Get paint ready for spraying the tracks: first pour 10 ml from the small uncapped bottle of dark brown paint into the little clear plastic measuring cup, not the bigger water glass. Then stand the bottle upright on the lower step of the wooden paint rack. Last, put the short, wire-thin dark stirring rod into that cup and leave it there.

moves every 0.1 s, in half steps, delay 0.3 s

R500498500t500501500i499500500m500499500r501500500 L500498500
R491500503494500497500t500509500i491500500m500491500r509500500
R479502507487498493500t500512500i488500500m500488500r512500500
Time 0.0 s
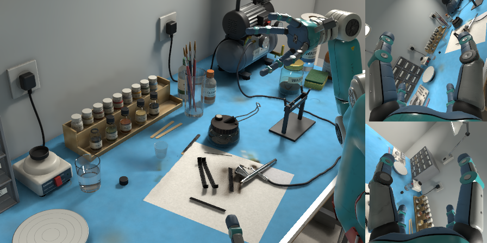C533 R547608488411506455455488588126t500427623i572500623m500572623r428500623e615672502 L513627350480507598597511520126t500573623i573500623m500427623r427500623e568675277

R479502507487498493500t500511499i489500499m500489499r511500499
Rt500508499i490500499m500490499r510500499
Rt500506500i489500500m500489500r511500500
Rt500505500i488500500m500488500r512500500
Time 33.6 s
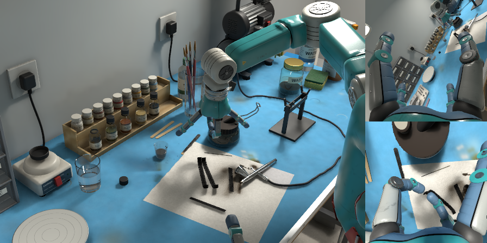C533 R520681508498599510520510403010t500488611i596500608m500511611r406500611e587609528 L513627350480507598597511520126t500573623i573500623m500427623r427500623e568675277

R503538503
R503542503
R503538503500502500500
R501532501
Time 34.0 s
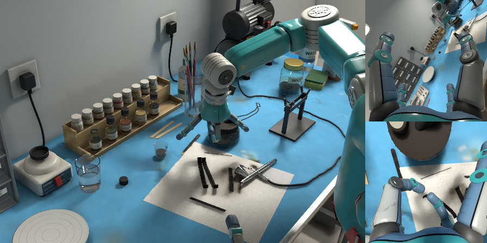C533 R521688508498599510520510403010t500488611i596500608m500512611r407500611e587613528 L513627350480507598597510520126t500573623i573500623m500427623r427500623e568675277

R501528501
R503526500
R500522500
R500518500
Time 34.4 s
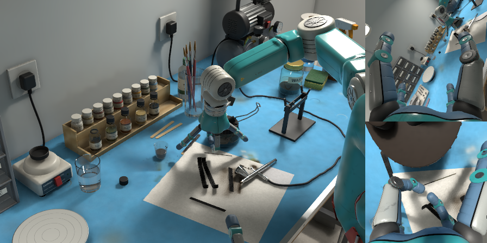C533 R521696509498599510519510402010t500488611i596500608m500512611r407500611e587620528 L513627350480507598597510520126t500573623i573500623m500427623r427500623e568675277

R501508501
hold
hold
hold
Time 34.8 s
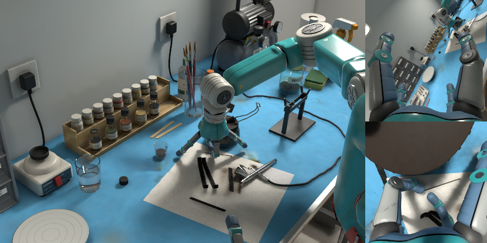C533 R521699509498599510519510402010t500488611i596500608m500512611r407500611e587623527 L513627350480507598597511520126t500573623i573500623m500427623r427500623e568675277

hold
R501500499
hold
R500500500
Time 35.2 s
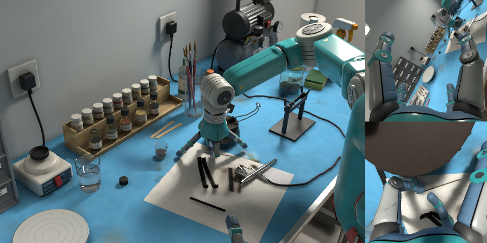C533 R521699509498599510519510402010t500488611i596500608m500512611r407500611e587623528 L513627350480507598597511520126t500573623i573500623m500427623r427500623e568675277

R501500501
R501500501
R500500500
R500502500
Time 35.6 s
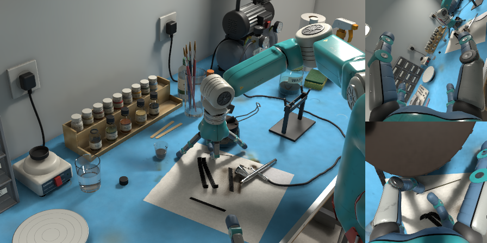C533 R521700509498599510519510402010t500488611i596500608m500512611r407500611e587624527 L513627350480507598597510520126t500573623i573500623m500427623r427500623e568675277

Rt500505500m500495500
hold
Rt500505500
Rt500505500m500495500
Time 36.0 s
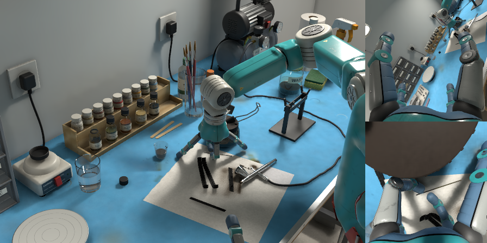C533 R521700509498600510519510402006t500490611i596500608m500510611r407500611e586624527 L513627350480507598597511520126t500573623i573500623m500427623r427500623e568675277

Rt500505500m500495500
Rt500505500m500495501
Rt500505500m500499500
Rt500503497i499500501m500496497r497500498
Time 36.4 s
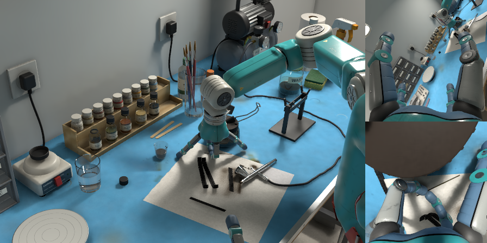C533 R521700508498600510519510402000t500495612i596500608m500506612r407500611e586624527 L513627350480507598597511520126t500573623i573500623m500427623r427500623e568675277

Rt500505496i495500504m500492495r500500499
R501500501m500492495r503500502
Ri495500504r505500504
Ri495500504r505500504
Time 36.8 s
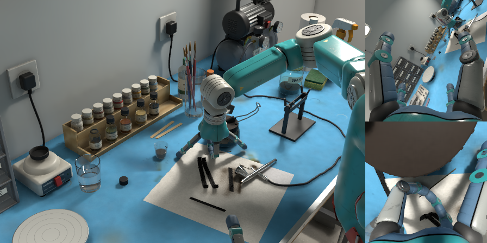C533 R521700509498600510519510402000t500496612i595500609m500507612r406500611e586624527 L513627350480507598597511520126t500573623i573500623m500427623r427500623e568675277

Ri495500504r505500504
Ri494500504r505500504
Ri494500504r506500504
hold
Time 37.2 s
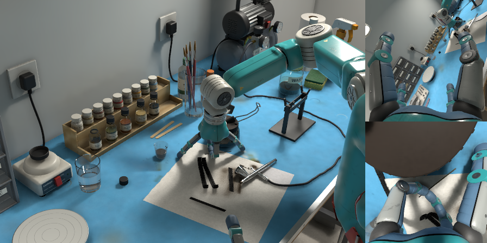C533 R521700509498599510519510402000t500496612i589500615m500506612r409500613e587624527 L513627350480507598597511520126t500573623i573500623m500427623r427500623e568675277

R501500501500500500500i495500503r504500503
Rr506500504
hold
Ri495500503r504500503
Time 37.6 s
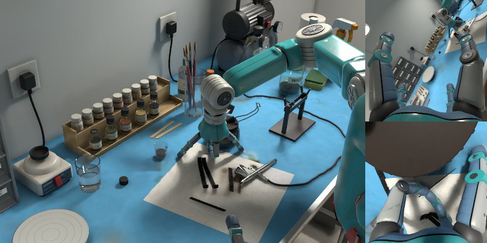C533 R521699509498599510519510402000t500496613i587500616m500506612r410500614e587624527 L513627350480507598597511520126t500573623i573500623m500427623r427500623e568675277

R503498500
R503494500
R500492500i495500503r502500502
R500488500
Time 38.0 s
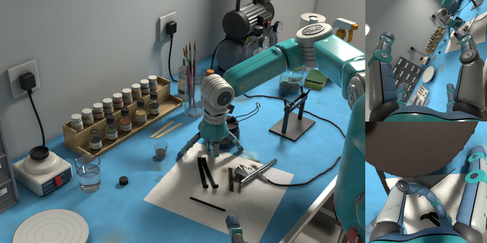C533 R521699509498599510519510402000t500496613i586500616m500506612r411500615e587623527 L513627350480507598597511520126t500573623i573500623m500427623r427500623e568675277

R500486500
R503484500
R500482500
R500484500
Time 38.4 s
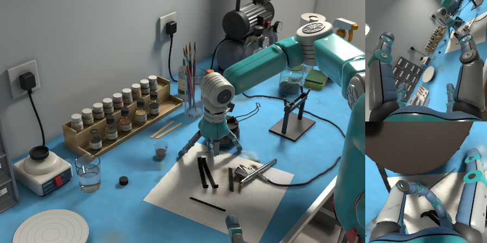C533 R521697509498599510519510402000t500496613i581500619m500506612r414500617e587622528 L513627350480507598597511520126t500573623i573500623m500427623r427500623e568675277

hold
hold
hold
R500480500
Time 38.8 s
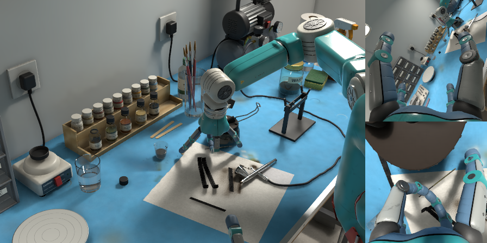C533 R521695509498599510519510402000t500496613i581500619m500506612r415500617e587620528 L513627350480507598597511520126t500573623i573500623m500427623r427500623e568675277

R500458500500500503500
R503436500500502506500
R501420499498502507500
R497412497497502508500e524464499
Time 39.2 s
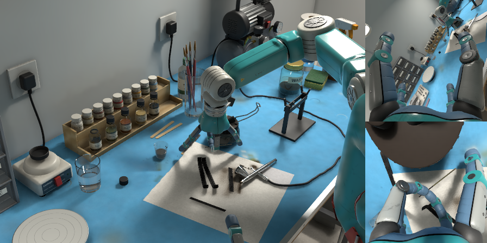C533 R521689509497599510519510402000t500496613i581500619m500506612r415500617e587616528 L513627350480507598597510520126t500573623i573500623m500427623r427500623e568675277

R493412498496504510500
R477426500494506520500
R460444499492508530500
R452462499494510534500
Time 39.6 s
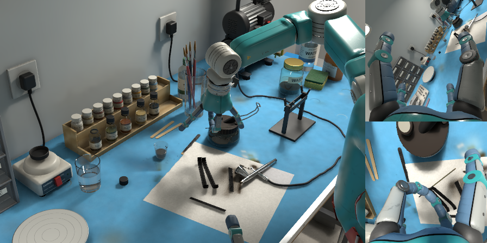C533 R520673508491599508516509402000t500496613i581500619m500506612r415500617e592608528 L513627350480507598597511520126t500573623i573500623m500427623r427500623e568675277

R451474498492510535500
R449480496494510537500
R448482497495512535500
R448482497495510535500
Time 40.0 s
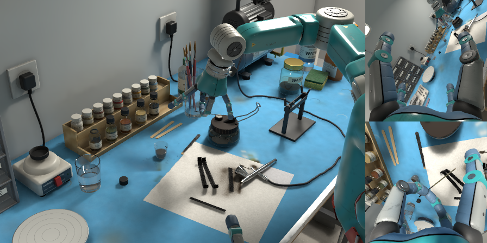C533 R509664508468595504508506401000t500496613i581500619m500506612r415500617e596614528 L513627350480507598597510520126t500573623i573500623m500427623r427500623e568675277

R448484497495510535500
R449494499498510532500
R449508496498508527500e484520498
R452522496498506518500e479518498
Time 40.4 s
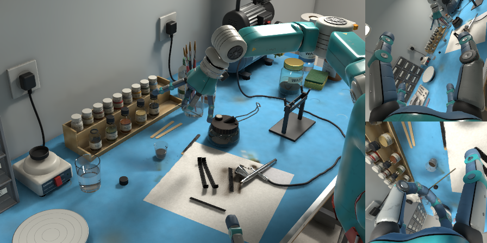C533 R497660507444583503498503400000t500496613i581500619m500506612r415500617e596620528 L513627350480507598597511520126t500573623i573500623m500427623r427500623e568675277

R453534498498504513500e468526495
R455540499500502511500
R458540499500502508500
R469530499500502506500
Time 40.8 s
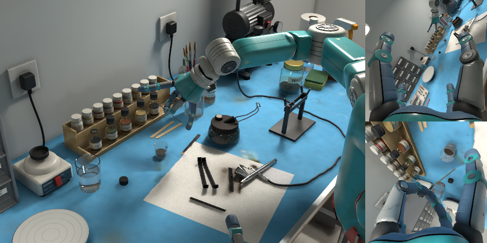C533 R486664506432573505493501400000t500496613i581500619m500506612r415500617e590625528 L513627350479507598597511520126t500573623i573500623m500427623r427500623e569675277

R480518497500502506500
R490508498
hold
hold
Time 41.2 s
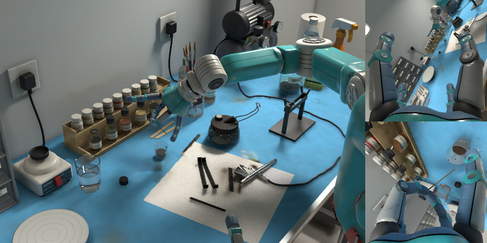C533 R478671506428570506492500400000t500496613i581500619m500506612r415500617e585633526 L513627350479507598597511520126t500573623i573500623m500427623r427500623e568675277

hold
hold
R508506500
R511514500
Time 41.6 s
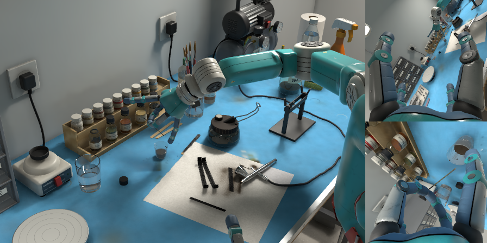C533 R477672506428569506492500400000t500496613i581500619m500506612r415500617e585634526 L513627350480507598597511520126t500573623i573500623m500427623r427500623e568675277

R508520500
R503524500
R501526499
R501524499
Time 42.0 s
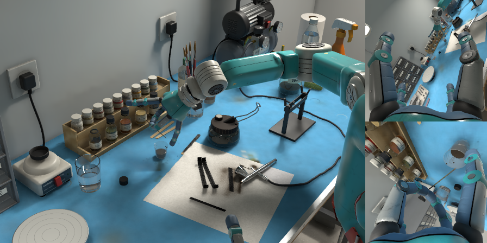C533 R479676506428569506492500400000t500496613i581500619m500506612r415500617e586635525 L513627350480507598597511520126t500573623i573500623m500427623r427500623e568675277

R501522501e500508497
R501518501t500504497m500494496
R501508501t500501499m500498499r499500500
Rt500499500m500501500
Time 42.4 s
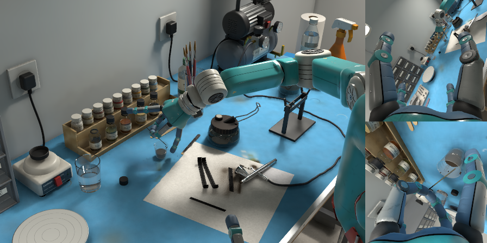C533 R479681506428569506492500400000t500496613i581500619m500506612r415500617e586639524 L513627350480507598597511520126t500573623i573500623m500427623r427500623e568675277

Rt500498500m500502500
Rt500496500m500504500
Rt500490499i506500496m500509499r496500497
Ri510500493m500506499r493500495
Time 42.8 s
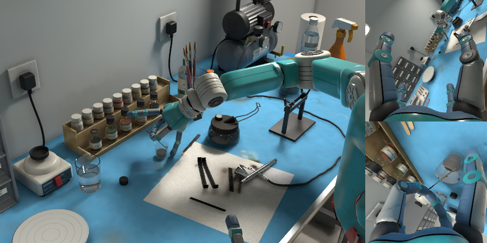C533 R479682506428569506492500400000t500495612i581500619m500507612r415500617e587639524 L513627350480507598597510520126t500573623i573500623m500427623r427500623e568675277

Rt500495499i511500493r492500494
Ri509500493r493500495
Ri506500495r496500496
hold
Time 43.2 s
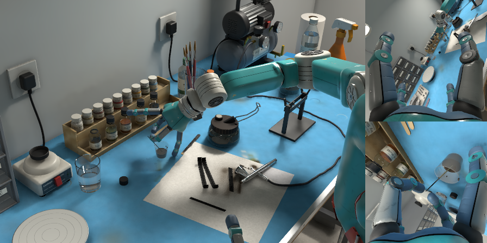C533 R479682506428569506492500400014t500486611i592500612m500514611r407500612e587639524 L513627350480507598597510520126t500573623i573500623m500427623r427500623e568675277

Ri502500498r497500497
Ri502500498r497500497
Ri502500498
Ri502500498
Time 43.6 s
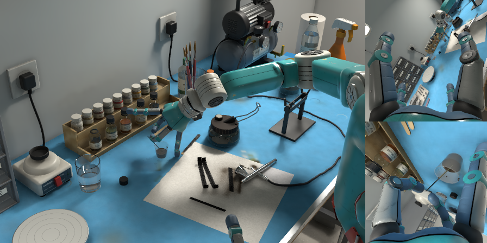C533 R479682506428569506492500400014t500486611i592500612m500514611r407500612e587639524 L513627350480507598597511520126t500573623i573500623m500427623r427500623e568675277

R501494499t500496500i502500498m500504500
R504482499t500487501m500512500
R507470499t500483501m500517501
R510460499i504500497
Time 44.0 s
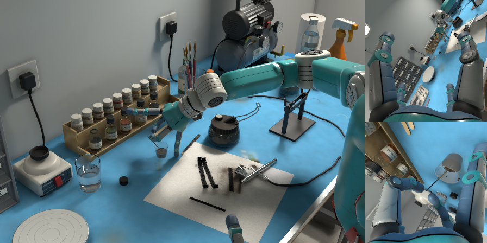C533 R479682506428569506492500400016t500486611i590500613m500514611r408500612e587639524 L513627350480507598597511520126t500573623i573500623m500427623r427500623e568675277

R514452500
R526442498
R535430497i503500497e529444513
R543422495i503500497
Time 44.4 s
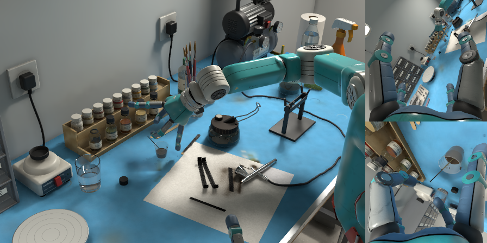C533 R481674506428569506492500400047t500469612i592500613m500530612r408500612e588634526 L513627350480507598597510520126t500573623i573500623m500427623r427500623e568675277

R545418495i503500497
R543424495
R538434497
R528452498
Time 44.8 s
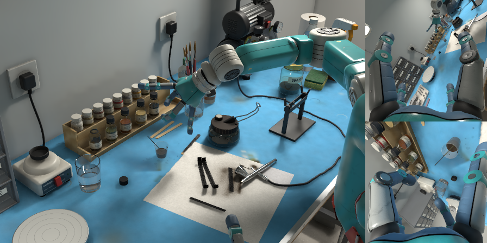C533 R490658505428569506492500400049t500469612i593500612m500531612r408500612e596624528 L513627350480507598597511520126t500573623i573500623m500427623r427500623e568675277

R517470498
R507484499e503492500
hold
hold
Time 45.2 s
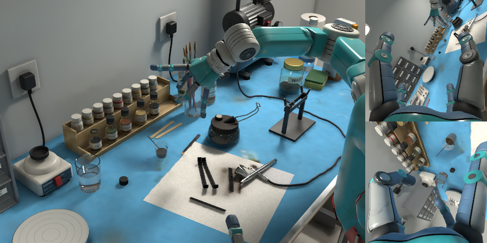C533 R496647504428569506492500400049t500469612i593500611m500531612r408500612e601623528 L513627350480507598597510520126t500573623i573500623m500427623r427500623e568675277

hold
hold
hold
hold
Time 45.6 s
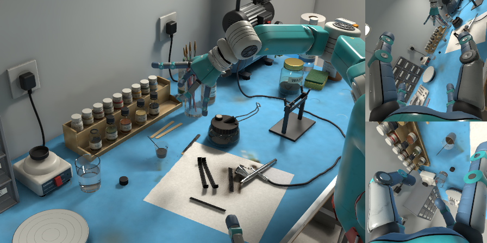C533 R496647504428570506492500400049t500469612i593500611m500531612r408500612e601622528 L513627350480507598597511520126t500573623i573500623m500427623r427500623e568675277

hold
hold
hold
hold
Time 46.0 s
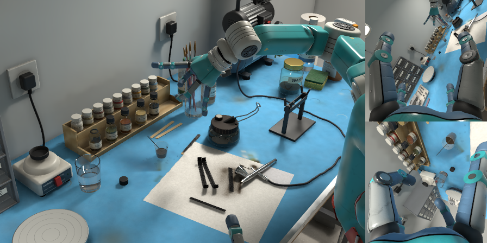C533 R496647504428569506492500400049t500469612i593500611m500531612r408500612e601622528 L513627350480507598597511520126t500573623i573500623m500427623r427500623e568675277

hold
hold
hold
hold
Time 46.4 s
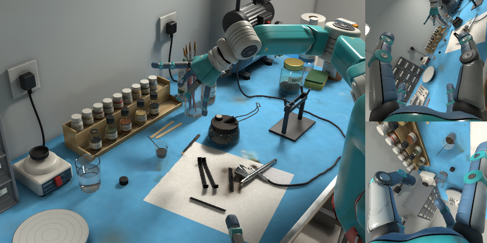C533 R496647504428569506492500400049t500469612i593500611m500531612r408500612e601622528 L513627350480507598597511520126t500573623i573500623m500427623r427500623e568675277

hold
hold
hold
hold
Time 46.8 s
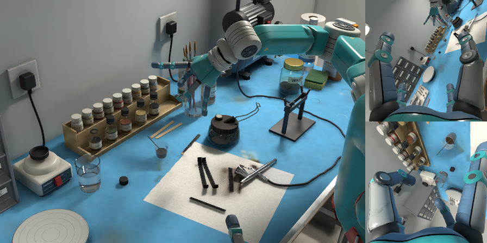C533 R496647504428569506492500400049t500469612i593500611m500531612r408500612e601622528 L513627350480507598597511520126t500573623i573500623m500427623r427500623e568675277

done
